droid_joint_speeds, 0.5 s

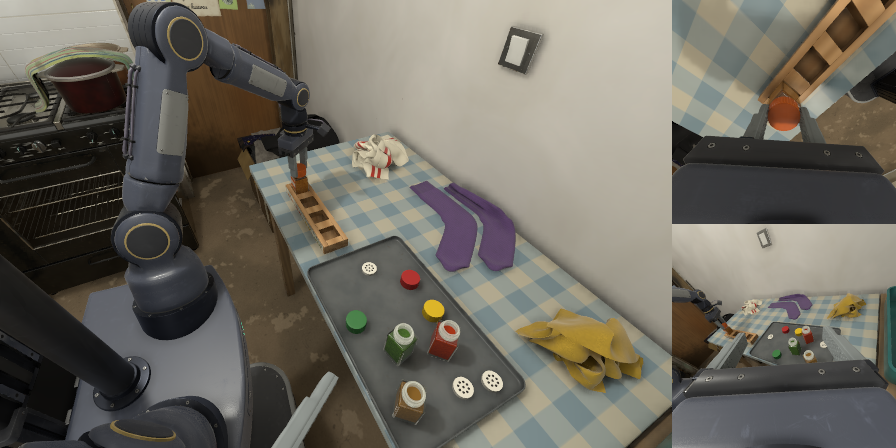R joints 32 -27 -13 125 57 75 86, 319 -265 1167, 71 64 -28, 60 -76 -24, 110. L joints 9 23 -30 91 -6 57 101, 410 469 927, 0 0 -100, -72 -69 0, 43. Torso joints 482. Base. Camera 264 -300 1453, 23 67 -70, 95 -32 1

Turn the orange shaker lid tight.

[0.00, 0.00, 0.00, 0.00, 0.00, 0.00, 0.00, 0.00, 0.28, -0.04, 0.37, 0.02, -0.19, -0.01, -1.80, 0.70, -0.001, 0.000, 0.000, 0.000]
